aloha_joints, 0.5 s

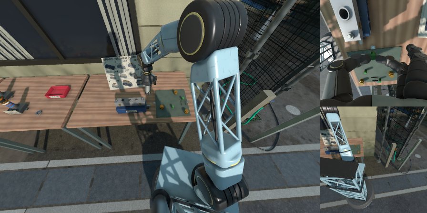R joints -33 33 10 97 -7 51 39, 584 446 980, 0 0 -100, 99 12 0, 11, tips 0 -19 158, 30 97 175, 0 15 161, -30 96 176. Torso joints 485. Base. Camera 11 220 1626, 56 13 -82, 23 -97 0
[-0.578, 0.583, 0.174, 1.691, -0.124, 0.884, 0.683, 0.07, 0.000, -0.019, 0.158, 0.030, 0.097, 0.175, 0.000, 0.015, 0.161, -0.030, 0.096, 0.176, 0.485, 0.000, 0.000, 0.000]

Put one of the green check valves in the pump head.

[-0.737, 0.622, 0.210, 1.580, -0.147, 0.959, 0.762, 0.00, 0.000, -0.010, 0.153, 0.030, 0.096, 0.175, 0.000, -0.001, 0.152, -0.030, 0.096, 0.176, 0.485, 0.000, 0.000, 0.000]
